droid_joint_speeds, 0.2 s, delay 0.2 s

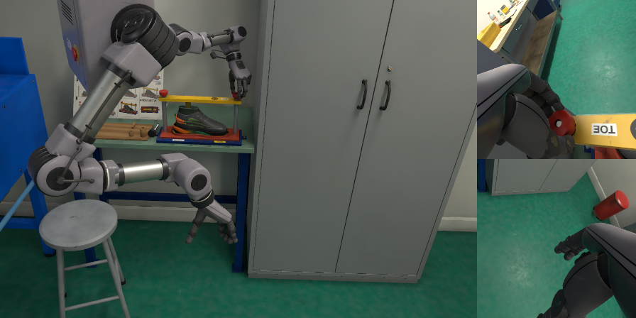R joints -50 6 130 0 -60 0, 143 -299 883, -28 -9 -96, 96 6 -29, 96, tips 15 -12 123, 26 105 124, 5 106 125, -16 106 122, -40 102 103. L joints 55 17 34 46 -97 -100, 600 348 993, 0 0 -100, -2 100 0, 33, tips 17 -22 124, 23 -70 125, 5 -70 125, -12 -43 56, -28 -40 52. Torso joints 599. Base. Camera -267 -1127 1691, 44 74 -51, 87 -50 4

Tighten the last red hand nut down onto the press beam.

[-0.01, 0.00, 0.00, 0.00, 0.00, 0.00, 0.00, 0.000, 0.000, 0.000, 0.000, 0.000, 0.000, 0.000, 0.000, 0.000, 0.000, 0.000, 0.000, 0.000, 0.000, 0.000, -0.52, 0.08, 0.89, 0.07, 0.34, 1.07, 0.52, -0.003, 0.008, 0.000, 0.000, -0.012, 0.000, 0.000, 0.000, 0.000, 0.000, 0.000, 0.015, 0.000, 0.001, 0.021, 0.000, 0.000, 0.000, 0.00]
